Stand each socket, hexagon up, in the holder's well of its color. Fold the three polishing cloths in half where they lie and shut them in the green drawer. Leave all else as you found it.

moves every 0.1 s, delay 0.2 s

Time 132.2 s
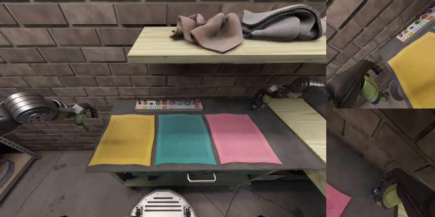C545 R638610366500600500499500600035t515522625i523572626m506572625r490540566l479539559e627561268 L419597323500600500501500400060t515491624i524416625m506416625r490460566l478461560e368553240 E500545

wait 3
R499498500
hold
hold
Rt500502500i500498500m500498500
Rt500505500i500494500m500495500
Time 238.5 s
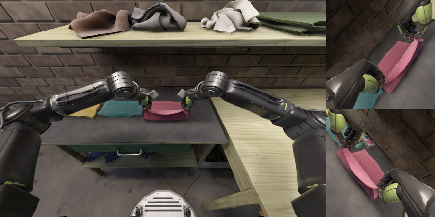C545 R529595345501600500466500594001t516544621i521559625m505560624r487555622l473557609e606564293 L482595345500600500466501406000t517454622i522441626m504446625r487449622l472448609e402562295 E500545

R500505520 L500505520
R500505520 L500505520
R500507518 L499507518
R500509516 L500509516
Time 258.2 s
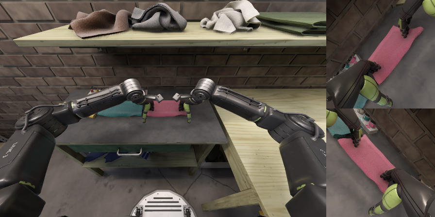C545 R530611347504599484472517595092t515493624i521600625m504600626r488601621l473599605e602571294 L481612347495599484473483405092t515506624i521399625m504399626r487400622l472403606e407569297 E500545

Rm500499499
R500499499
Li501500500
R500500499
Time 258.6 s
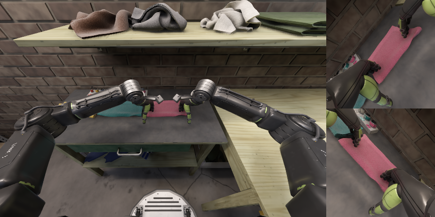C545 R530611346505599484472517595092t515493624i521600625m504600625r488601621l473599605e602572294 L481612346495599484473483405092t515506624i521400625m504399625r487400622l472402606e407569297 E500545

hold
R500501497m500500501
R500500495 L500499499i500499500
R500500493
R500500493i499499500 Lm500502500
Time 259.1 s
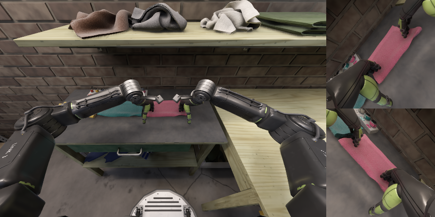C545 R530612346504599484473517595092t515493624i521600625m504600625r488601621l473599605e602572294 L481612346495599484473483405092t515506624i521400625m504399625r487400622l472402606e407569297 E500545

R500500493
R500500492
R500499493 Lm500502500
R500499494m501497500
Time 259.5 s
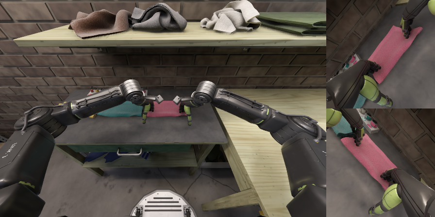C545 R530612344505599484473516595093t515493624i521601625m504602625r488601621l473599605e603572293 L481612346495599484473483405092t515506624i521399625m504400625r487400622l472402606e407569297 E500545

R499495496e501495501 L500495499
R499490498m501497500 L500491499
R500484500i501499500 L500485499
R500480500i501500500m499500500 L500481499m500499500e499488502
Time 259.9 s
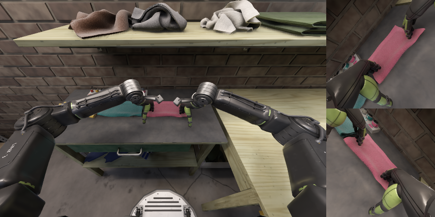C545 R530611342504599484473517595093t515493624i520600625m504601625r488601621l473599605e604571293 L481611346495599484473483405092t515506624i521399625m504400625r487400622l472402606e407569297 E500545

R500477499m499501500 L500478499
R500478499 L499478499i500501500
R500486499m500501500 L499486499m500499500
L500495500
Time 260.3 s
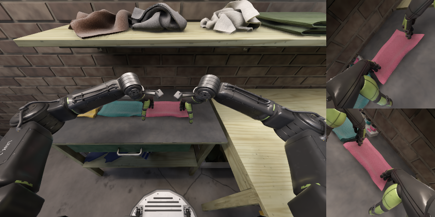C545 R530603342504599484473517595092t515493624i521600625m504599625r488601621l473599605e604568294 L481604346495599484473483405092t515506624i521399625m504401625r487400622l472402606e407565298 E500545

L500499500
R500499500
B499500500
R499498499 B492499500
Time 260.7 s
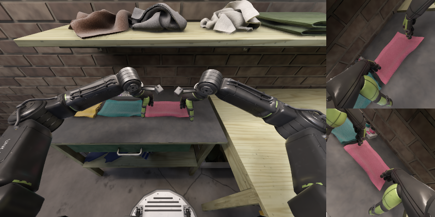C545 R530600342504599484473517595092t515493624i521600625m504600625r488601621l473599605e603566295 L481601346495599484473483405092t515506624i521400625m504400625r487400622l472402606e407563298 E500545

B479497500
B463496500
B452495500
R501497495 B445493500
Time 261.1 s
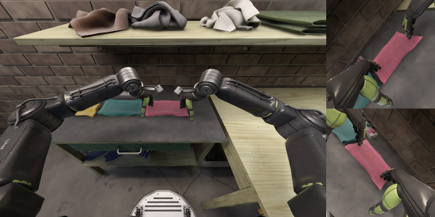C546 R530600341505598483473518595092t515493624i521600625m504600625r488601621l473599605e604566292 L481601345495598483473482405092t515506624i521400625m504400625r487400622l472402606e408563296 E500545

B442493500
B445493500
B453494500
B464496501
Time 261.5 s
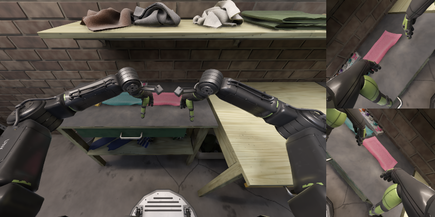C545 R530600342504599484472516595092t515493624i521600625m504600625r488601621l473599605e604566292 L481600346495599484473483405092t515506624i521400625m504400625r487400622l472402606e408563296 E500545

B478498501
hold
hold
hold
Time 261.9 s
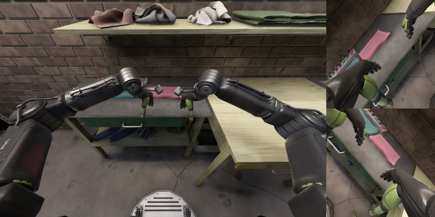C545 R530600343504599484472516595092t515493624i521600625m504600625r488601621l473599605e603566297 L481600347495599484473483405092t515506624i521400625m504400625r487400622l472402606e407563300 E500545

hold
L500497496
hold
hold
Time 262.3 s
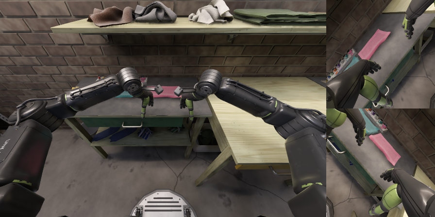C545 R530600342504599483473517595092t515493624i521600625m504600625r488601621l473599605e603566294 L481601346495598483473482405092t515506624i521400625m504400625r487400622l472402606e408563298 E500545

hold
hold
hold
Lt501500500i500498500
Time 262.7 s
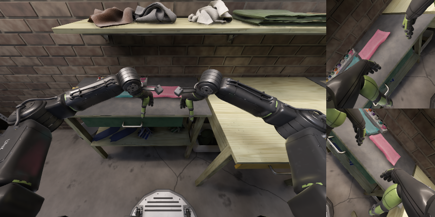C545 R530600342504599484473517595092t515493624i521600625m504600625r488601621l473599605e603566295 L481601346495599484473483405092t515506624i521400625m504400625r487400622l472402606e407563298 E500545

Lt522490501i501490497m500494500r500498499
Lt549460494i502478490m500480498r499488497l499496498
Lt557431475i504468481m500464490r498472490l495490494
Lt532414457i504471479m500458480r496466483l490480486
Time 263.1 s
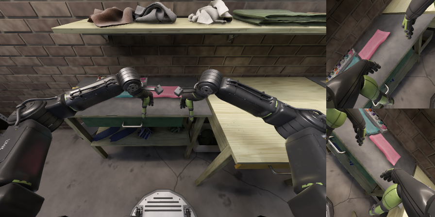C545 R530600342504599484472517595092t515493624i521600625m504600625r488601621l473599605e603566295 L481601346495599484473483405092t528502625i522394624m504396626r487399621l472402606e407563298 E500545

Lt496426456i503482485m500469480r497474485l490479483
Lm500485489r497483485l492485486
Lt484482489i501495495m500496496r499495496
Lt492494497i500508505m500505504r500501500l499499498
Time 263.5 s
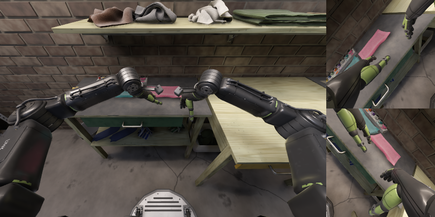C545 R530600342504599484473517595092t515493624i521600625m504600625r488601621l473599605e603566295 L481601346495599484473483405038t570409582i526362602m504351606r483362605l463382592e407563298 E500545

Lt499500501i498532512m501527514r501516510l500502501
Lt503504503i497551508m501549510r503538513l503519509
Li498544499m501555500r503548506l506538506
Lt505504502i499528492m500539491r503543495l506544498
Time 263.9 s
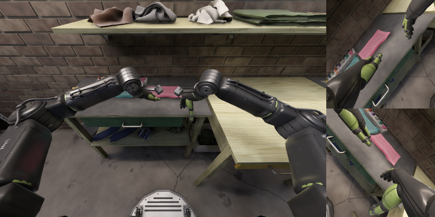C545 R530600342504599484473517595092t515493624i521600625m504600625r488601621l473599605e603566295 L481601346495599484473483405011t559399577i525381611m505366618r483369608l461383592e407563298 E500545

Lr501524493
Ll501511495
Lm500501499r500504498l501504497
L499500498501500500500
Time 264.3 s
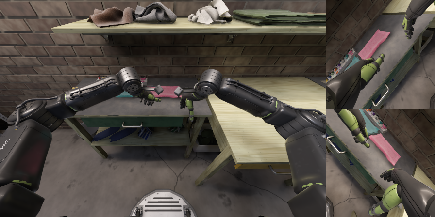C545 R530600342504599484473517595092t515493624i521600625m504600625r488601621l473599605e603566295 L481601346495599484473483405000t565404579i523419605m505415612r487418608l468429593e407563298 E500545

L496502495504500499500
L492504492507499498500
L491505491509499497500
L492505491509500497500
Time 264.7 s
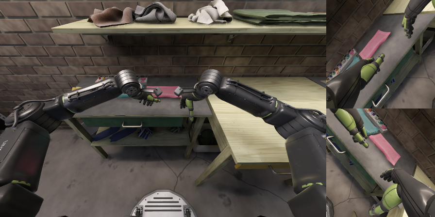C545 R530600342504599484473517595092t515493624i521600625m504600625r488601621l473599605e603566295 L480602345496599488473487405000t565404579i523420605m505416611r487421606l469431591e406564297 E500545

L492505490509500497500
L491505490510499497500
L490506490510499497500
L490506489510499497500
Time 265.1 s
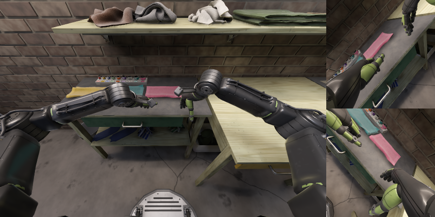C545 R530600342504599484473517595092t515493624i521600625m504600625r488601621l473599605e603566295 L477604342500600502474502403000t565404579i523420605m505416611r487421606l469431591e398567291 E500545

L490507488511500497500
L489508488512500497500
L489508488512499497500
L489510489513499496500
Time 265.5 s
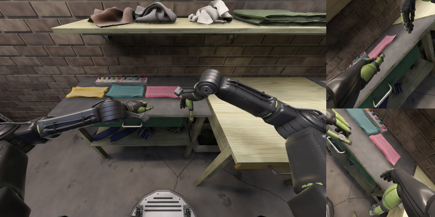C545 R530600342504599484473517595092t515493624i521600625m504600625r488601621l473599605e603566295 L472608338505598521476521405000t565404579i523420605m505416611r487421606l469431591e389573281 E500545

L490513493513499496500
L492516497513499497500
L493517499514499497500
L492518499514499497500e494513480
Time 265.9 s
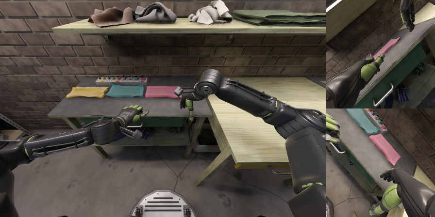C545 R530600342504599484473517595092t515493624i521600625m504600625r488601621l473599605e603566295 L468613335509592537479538410000t565404579i523420605m505416611r487421606l469431591e384577272 E500545

L491518499514499497500
L492517499514500497500
L493517499514500497500
L493516499514499497500
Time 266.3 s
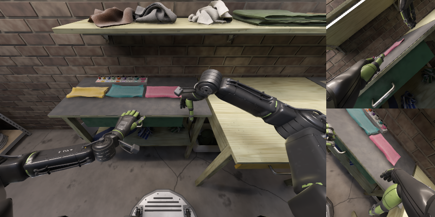C545 R530600342504599484473517595092t515493624i521600625m504600625r488601621l473599605e603566295 L464621336513582555482557420000t565404579i523420605m505416611r487421606l469431591e382583264 E500545

L494516499513499497500
L494515499512499497500
L494515500512499497500
L494516500512500498500
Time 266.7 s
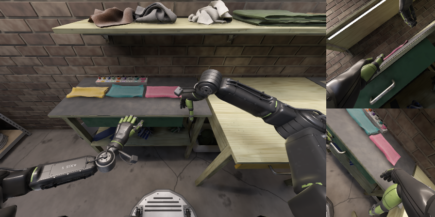C545 R530600342504599484473517595092t515493624i521600625m504600625r488601621l473599605e603566295 L461628336515569570485572432000t565404579i523420605m505416611r487421606l469431591e382590256 E500545

L495517501511500498500e507512499
L496518503510500498500
L497517504509500498500
L497518503509500498500
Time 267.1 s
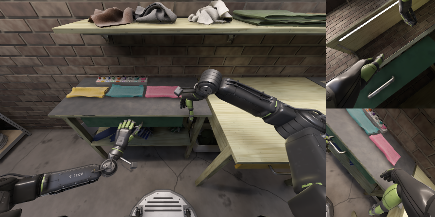C545 R530600342505599484473517595092t515493624i521600625m504600625r488601621l473599605e603566295 L459635337517556581488583445000t565404579i523420605m505416611r487421606l469431591e384595254 E500545

L497518502509500498500
L497515502508500498500
hold
L500501500
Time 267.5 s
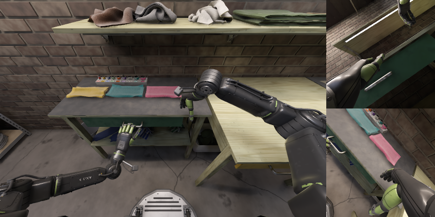C545 R530600342504599484473517595092t515493624i521600625m504600625r488601621l473599605e603566295 L457643339519544588491590457000t565404579i523420605m505416611r487421606l469431591e389602254 E500545

hold
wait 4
L501498500
hold
hold
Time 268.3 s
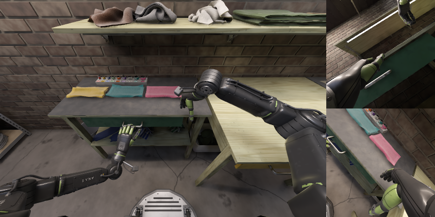C545 R530600342505599484473517595092t515493624i521600625m504600625r488601621l473599605e603566295 L457644339519542589492591459000t565404579i523420605m505416611r487421606l469431591e391603254 E500545

L500499499
L500499500
L500499502
L500499504
L500500505
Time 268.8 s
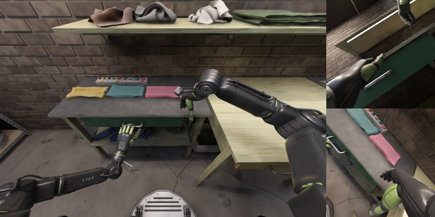C545 R530600342505599484473517595092t515493624i521600625m504600625r488601621l473599605e603566295 L457644339519542589491591459000t565404579i523420605m505416611r487421606l469431591e391603254 E500545

L500500505
L500499504
L500499504
L500499505
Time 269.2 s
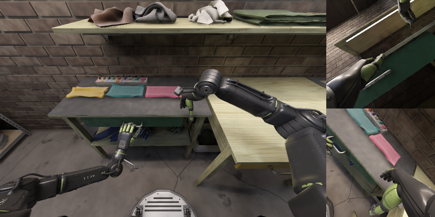C545 R530600342505599484473517595092t515493624i521600625m504600625r488601621l473599605e603566295 L457644342519542589491591459000t565404579i523420605m505416611r487421606l469431591e392604255 E500545

L500499505
L500499505
L500499505
L500500505
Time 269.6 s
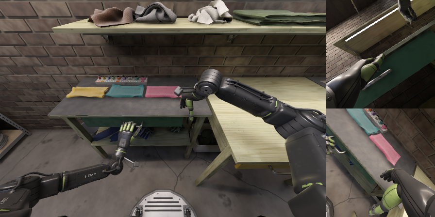C545 R530600342505599484473517595092t515493624i521600625m504600625r488601621l473599605e603566295 L457645344519542589491591459000t565404579i523420605m505416611r487421606l469431591e392604256 E500545

L500500505
L500500504
L500501504
L500502504
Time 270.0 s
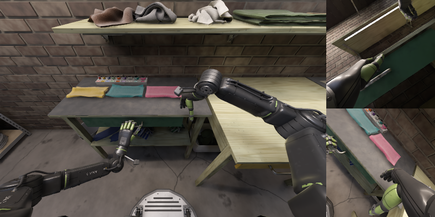C545 R530600342505599484473517595092t515493624i521600625m504600625r488601621l473599605e603566295 L457645347519542589492591459000t565404579i523420605m505416611r487421606l469431591e393604258 E500545

L499502504
L500502504
L500502504
L500503502
